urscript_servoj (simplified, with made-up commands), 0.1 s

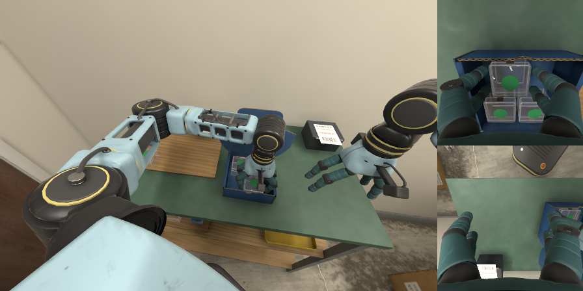R joints 96 25 -83 95 96 -99 -50, 457 -54 165, 0 0 -100, -51 86 0, 112, tips 19 -66 131, 19 66 131, -19 66 131, -19 -66 131. L joints 73 45 -78 118 79 -95 10, 400 132 47, 0 0 -100, -48 88 0, 66, tips 19 41 131, 19 -41 131, -19 -41 131, -19 41 131. Torso joints 667. Base. Head 39 47. Camera 116 51 517, 53 43 -73, 63 -78 0
right: servoj([1.6765, 0.4377, -1.4480, 1.6553, 1.6799, -1.7306, -0.8756])
right: rq_move(0)
right: set_thumb([0.019, -0.066, 0.131])
right: set_index([0.019, 0.066, 0.131])
right: set_middle([-0.019, 0.066, 0.131])
right: set_ring([-0.019, -0.066, 0.131])
left: servoj([1.2667, 0.7858, -1.3660, 2.0639, 1.3771, -1.6587, 0.1762])
left: rq_move(104)
left: set_thumb([0.019, 0.041, 0.131])
left: set_index([0.019, -0.041, 0.131])
left: set_middle([-0.019, -0.041, 0.131])
left: set_ring([-0.019, 0.041, 0.131])
set_torso([0.667])
set_base([0.000, 0.000, 0.0000])
set_head([0.6809, 0.8148])

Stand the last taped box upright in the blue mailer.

left: servoj([1.2645, 0.7948, -1.3629, 2.0724, 1.3761, -1.6515, 0.1752])
left: rq_move(102)
left: set_index([0.019, -0.042, 0.131])
left: set_ring([-0.019, 0.042, 0.131])
